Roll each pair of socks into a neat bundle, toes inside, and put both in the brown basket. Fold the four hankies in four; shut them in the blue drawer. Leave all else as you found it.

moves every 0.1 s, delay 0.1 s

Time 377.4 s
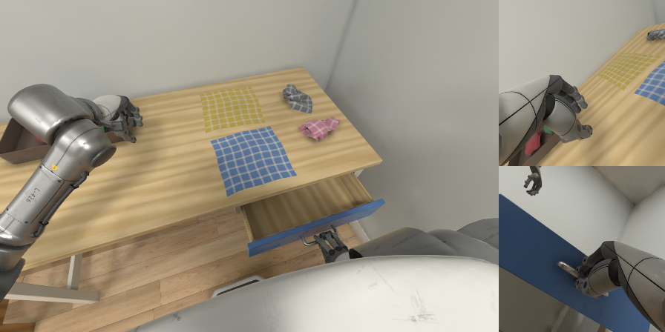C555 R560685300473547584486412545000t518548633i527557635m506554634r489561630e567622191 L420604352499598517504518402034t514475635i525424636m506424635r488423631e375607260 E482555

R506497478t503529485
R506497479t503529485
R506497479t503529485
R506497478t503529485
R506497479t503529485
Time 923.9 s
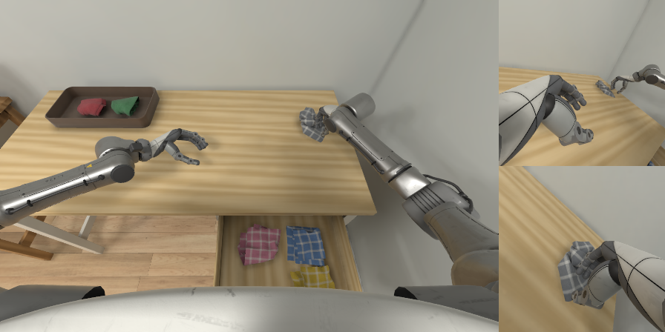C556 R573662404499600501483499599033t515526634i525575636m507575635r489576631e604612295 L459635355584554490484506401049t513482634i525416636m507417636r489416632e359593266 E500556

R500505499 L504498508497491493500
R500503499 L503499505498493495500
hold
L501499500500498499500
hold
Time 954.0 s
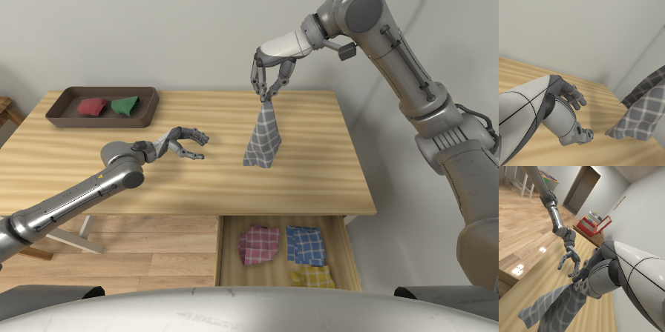C556 R508583358482598499402482500000t517542635i526554636m507553636r489552631e603582318 L460635358588547497495503400049t513482634i525416636m507417636r489416632e364604261 E500556

Rt502516494
Rt502516494 L502498501t501496500i500505500m500504500r500504500
Rt502516495 L504498505500502500500t501494500i500507500m500506500r500506500
Rt502516495 L507498510500503500500t501494500
Rt502516495 L511498514500504500500t500495499i499503499m500502499
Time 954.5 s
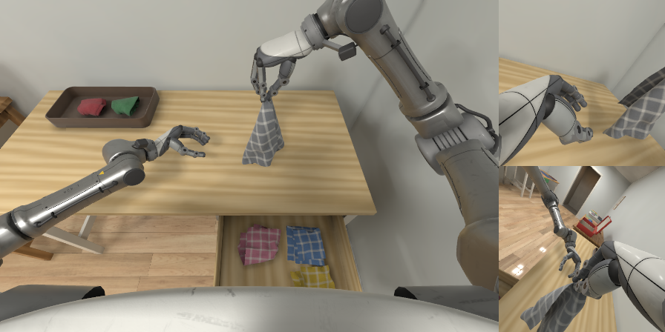C556 R508583358482598500402482500000t517542635i526554636m507553636r489552631e603582318 L462634361588546495493503400039t514477634i525422636m507422636r489422632e364602266 E500556

Rt502516494 L514497516500505500500t500499500m500501500
Rt502516494 L515496517500505500500t500499500m500501500
Rt502516494 L515497516500505500500
Rt502516494 L516497515500505500500
Rt502516494 L517497515501505500500
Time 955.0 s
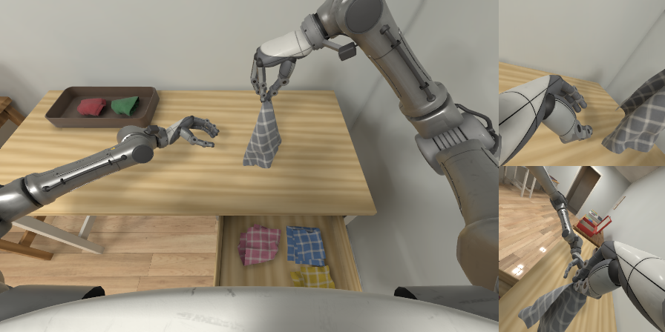C556 R508583358482598500402482500000t517542635i526554636m507553636r489552631e603582317 L469633370588545487483503401035t514475634i524423635m507423635r489422632e367593283 E500556

Rt502516494 L518497514501504500500
Rt502516494 L519497512500504500500
Rt502516495 L519497512500504500500
Rt502516495 L518498510500504501500
Rt502516495 L515498507
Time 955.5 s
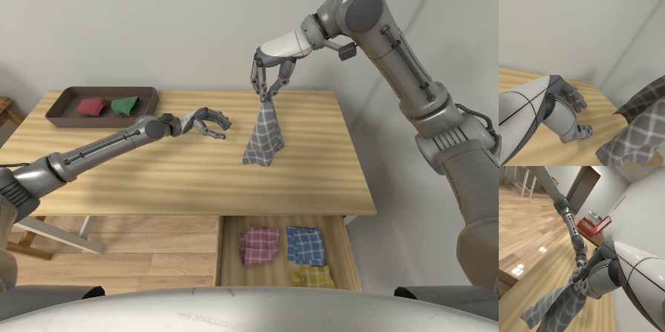C556 R508583358482598500402482500000t517542635i526554636m507553636r489552631e603582317 L479633377587545479475504403035t514475634i524423635m507423635r489422632e376595293 E500556

Rt502516494 L509498504500501500500
Rt502516494 L504499500
Rt502516494
Rt502516494
Rt502516494
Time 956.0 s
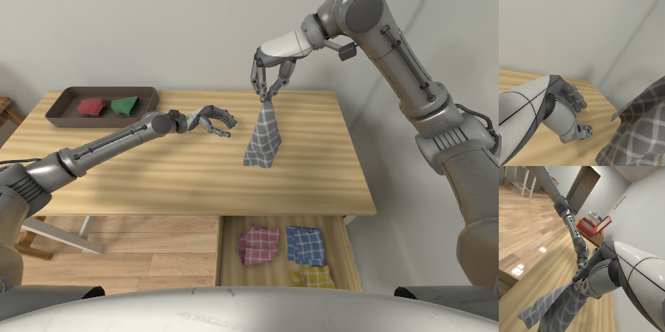C556 R508583358482598500402482500000t517542635i526554636m507553636r489552631e603582317 L482632378587545479474504403035t514475634i524423635m507423635r489422632e378595295 E500556

Rt502516494
Rt502516494
Rt502516495
Rt502516495
Rt502516495
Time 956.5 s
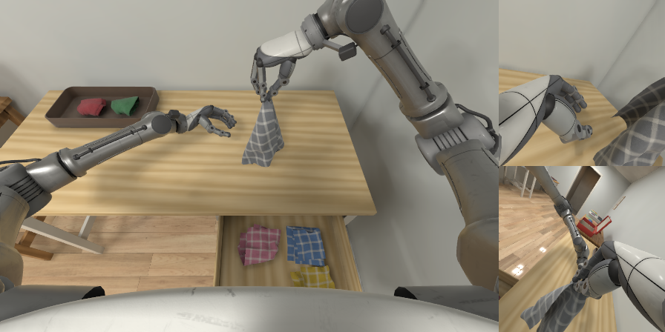C556 R508583358482598499402482500000t517542635i526554636m507553636r489552631e603582317 L481632378587545479474504403035t514475634i524423635m507423635r489422632e378595295 E500556

Rt502516494
Rt502516494
Rt502516494
Rt502516494
Rt502516494
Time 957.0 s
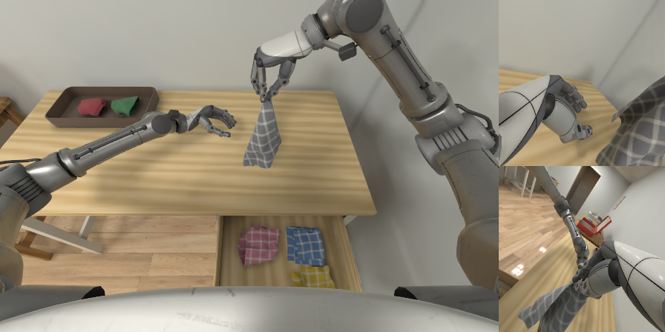C556 R508583358482598499402482500000t517542635i526554636m507553636r489552631e602582317 L481633378587545479474504403035t514475634i524423635m507423635r489422632e378595295 E500556

Rt502516494
Rt502516494
Rt502516495
Rt502516495
Rt502516495
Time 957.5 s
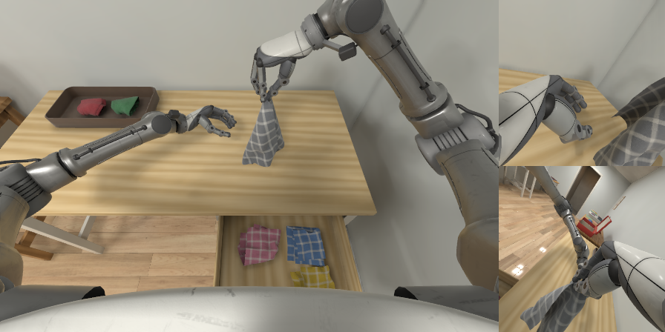C556 R508583358482598499402482500000t517542635i526554636m507553636r489552631e602582317 L481633378587545479474504403035t514475634i524423635m507423635r489422632e378595295 E500556

Rt502516494
Rt502516494
Rt502516494
Rt502516494
Rt502516494
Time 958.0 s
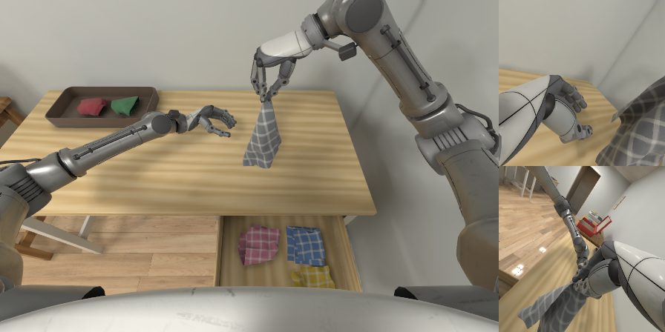C556 R508583358482598499402482500000t517542635i526554636m507553636r489552631e602582317 L481633378587545479474504403035t514475634i524423635m507423635r489422632e378595295 E500556

Rt502516494
Rt502516494
Rt502516495
Rt502516495
Rt502516495
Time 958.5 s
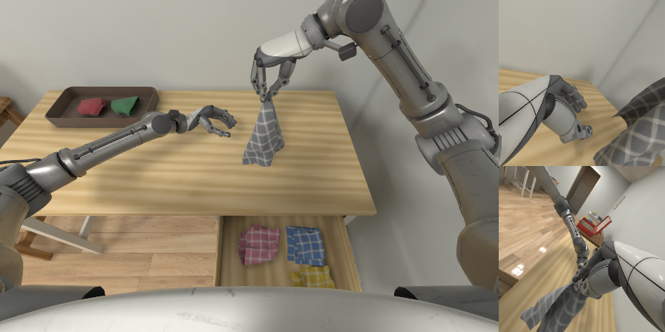C556 R508583358482598499402482500000t517542635i526554636m507553636r489552631e602582317 L481633378587545479474504403035t514475634i524423635m507423635r489422632e378595295 E500556

Rt502516494
Rt502516494
Rt502516494
Rt502516494
Rt502516494
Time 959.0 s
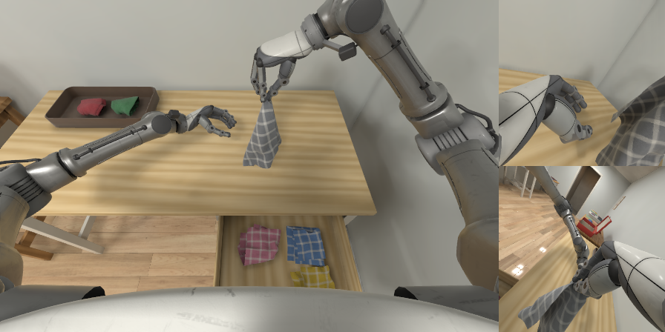C556 R508583358482598499402482500000t517542635i526554636m507553636r489552631e602582317 L481633378587545479474504403035t514475634i524423635m507423635r489422632e378595295 E500556

Rt502516494
Rt502516494
Rt502516495
Rt502516495
Rt502516495
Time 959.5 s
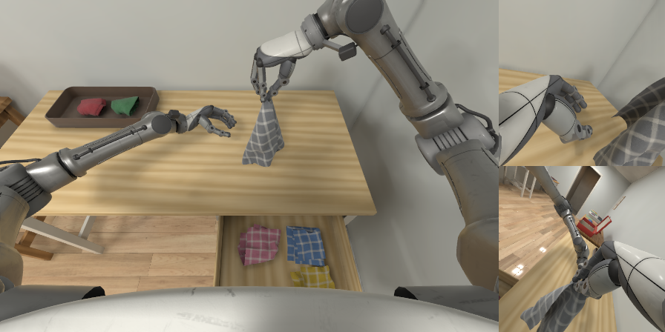C556 R508583358482598499402482500000t517542635i526554636m507553636r489552631e602582317 L481633378587545479474504403035t514475634i524423635m507423635r489422632e378595295 E500556

Rt502516494
Rt502516494
Rt502516494
Rt502516494
Rt502516494
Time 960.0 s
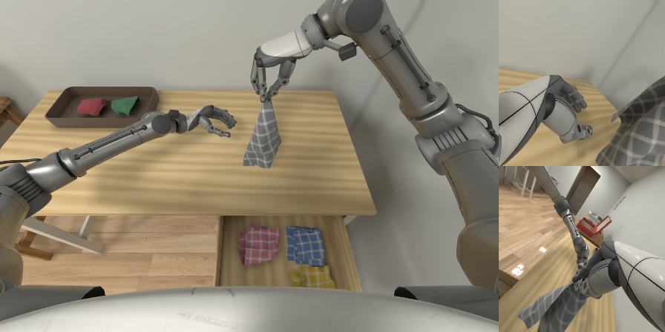C556 R508583358482598499402482500000t517542635i526554636m507553636r489552631e602582317 L481633378587545479474504403035t514475634i524423635m507423635r489422632e378595295 E500556

Rt502516494
Rt502516494
Rt502516495
Rt502516495
Rt502516495
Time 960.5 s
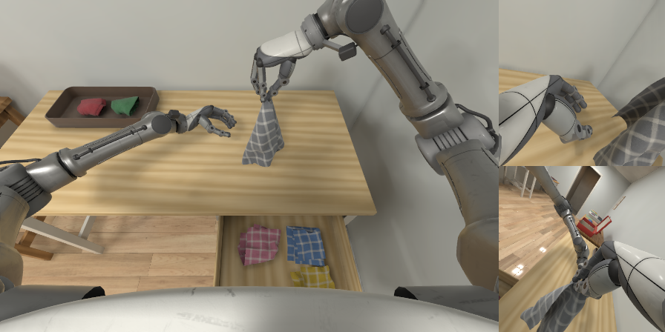C556 R508583358482598499402482500000t517542635i526554636m507553636r489552631e602582317 L481633378587545479474504403035t514475634i524423635m507423635r489422632e378595295 E500556

Rt502516494
Rt502516494
Rt502516494
Rt502516494
Rt502516494
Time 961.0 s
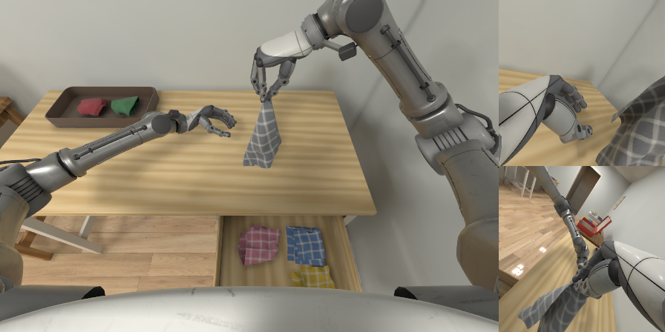C556 R508583358482598499402482500000t517542635i526554636m507553636r489552631e602582317 L481633378587545479474504403035t514475634i524423635m507423635r489422632e378595295 E500556

Rt502516494
Rt502516494
Rt502516495
Rt502516495
Rt502516495
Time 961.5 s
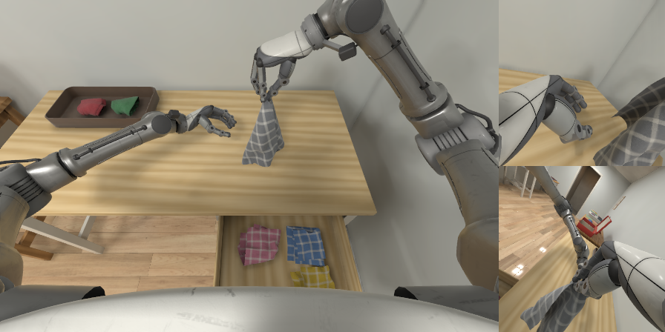C556 R508583358482598499402482500000t517542635i526554636m507553636r489552631e602582317 L481633378587545479474504403035t514475634i524423635m507423635r489422632e378595295 E500556

Rt502516494
Rt502516494
Rt502516494
Rt502516494
Rt502516494
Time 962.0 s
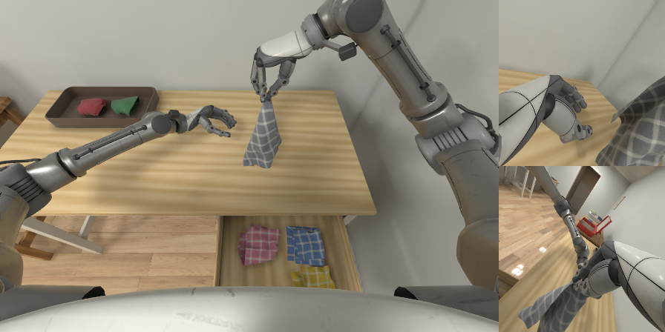C556 R508583358482598499402482500000t517542635i526554636m507553636r489552631e602582317 L481633378587545479474504403035t514475634i524423635m507423635r489422632e378595295 E500556

Rt502516494
Rt502516494
Rt502516495 L503498499500501500500
Rt502516495 L506498499
Rt502516495 L510498499500502500500
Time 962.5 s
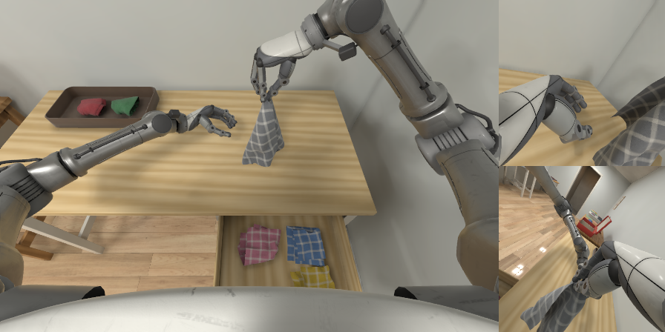C556 R508583358482598500402482500000t517542635i526554636m507553636r489552631e603582317 L483632378587545478473503404035t514475634i524423635m507423635r489422632e379596296 E500556

Rt502516494 L513498498500503500500
Rt502516494 L514498497500503500500
Rt502516494 L515497497500503500500
Rt502516494 L515498498500503500500
Rt502516494 L514498498500503500500
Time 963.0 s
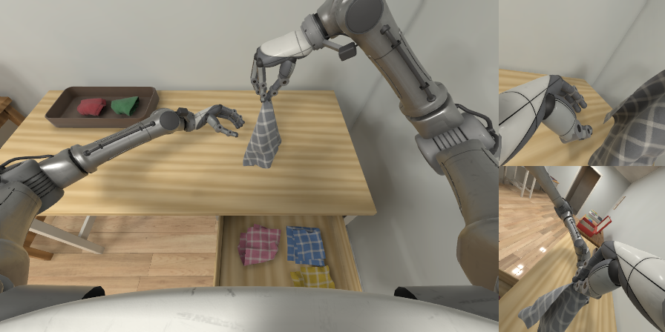C556 R508583358482598500402482500000t517542635i526554636m507553636r489552631e602582317 L490632378585545473468503405035t514475634i524423635m507423635r489422632e383597299 E500556

Rt502516494 L514499498500503499500
Rt502516494 L514498498501503499500e511501508
Rt502516495e497503500 L514498497e509500508
Rt502516495 L514499497500501500500
Rt502516495 L514500496
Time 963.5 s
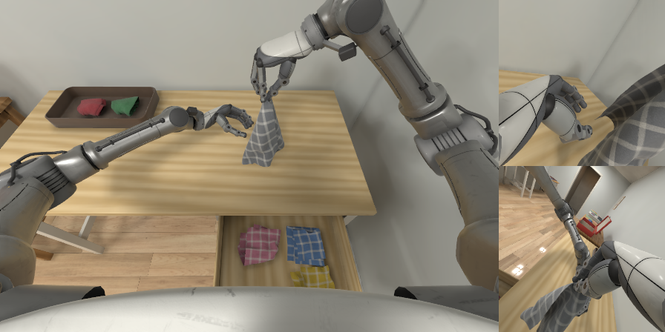C556 R508583358482598499402482500000t517542635i526554636m507553636r489552631e602583317 L497632377584544469464504407035t514475634i524423635m507423635r489422632e388598302 E500556

Rt502516494 L514498497
Rt502516494 L514499497500501500500
Rt502516494 L514499497
Rt502516494 L514499497500501500500
Rt502516494 L514499496
